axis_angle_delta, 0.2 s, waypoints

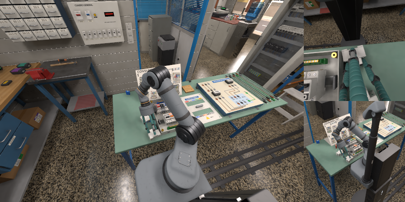R 348 31 35, -60 -7 -79, -50 81 31, 54. Base. Camera 16 145 734, 65 -21 -73, -30 -95 0

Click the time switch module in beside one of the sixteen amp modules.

position: 0.0 0.0 0.0; gripper: 3.8
